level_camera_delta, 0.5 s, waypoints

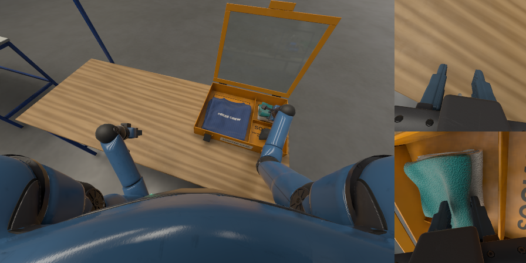R 494 719 540, 17 84 52, -26 55 -79, 33. L -338 627 353, 0 86 50, 100 0 1, 40. Base. Head 0 60. Camera 788, 0 87 50, 100 0 0

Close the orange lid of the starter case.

R463410457501500500502 L500500500 B500500500 E500499
